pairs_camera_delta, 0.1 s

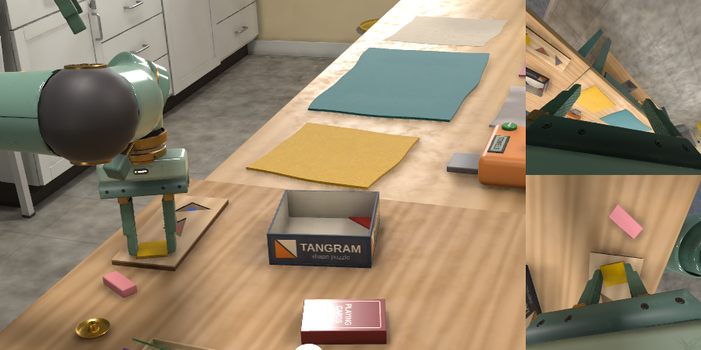R -146 90 1152, 7 95 30, -100 7 0, 39. L -293 -249 1368, 41 80 44, -23 -38 90, 110. Camera 558, -8 -91 -40

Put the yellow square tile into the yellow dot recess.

R: position x=+0 y=+0 z=+0 rotation rx=-0.1 ry=+0.2 rz=-0.4 grip=+10 | L: position x=+0 y=+0 z=+0
